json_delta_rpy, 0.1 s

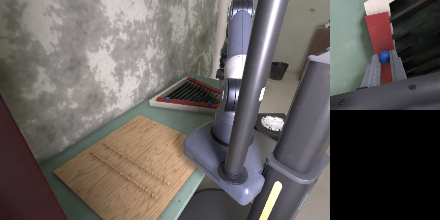R 427 -394 83, 0 0 -100, -11 99 0, 19. Base. Camera -269 546 615, 70 -49 -53, -59 -81 -3

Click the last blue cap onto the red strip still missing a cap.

{"arm": {"position": {"x": -0.3, "y": -0.7, "z": -1.7}, "rotation": {"roll": 0.0, "pitch": 0.1, "yaw": 0.5}, "grip": 0.00}}
